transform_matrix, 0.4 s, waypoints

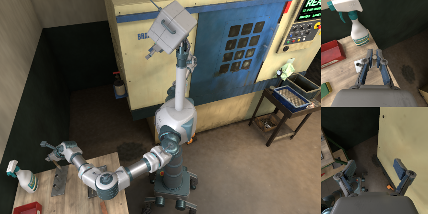R 259 -450 778, 73 -3 -69, -3 -100 0, 96. L 702 307 511, 78 -2 -63, -3 -100 0, 10. Base. Camera -29 801 1481, 11 -71 -69, -99 -15 -1
right matrix: 0.685 -0.035 0.728 0.259 -0.023 -0.999 -0.026 -0.450 0.728 0.001 -0.685 0.778; gripper: 0.096
left matrix: 0.629 -0.025 0.777 0.702 -0.017 -1.000 -0.019 0.307 0.777 -0.001 -0.629 0.511; gripper: 0.010
base: 0.000 0.000 0.000

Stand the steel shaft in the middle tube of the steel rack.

right matrix: 0.685 -0.035 0.728 0.259 -0.023 -0.999 -0.026 -0.451 0.728 0.001 -0.685 0.778
left matrix: 0.613 -0.033 0.789 0.735 -0.019 -0.999 -0.027 0.330 0.790 0.002 -0.613 0.485; gripper: 0.000
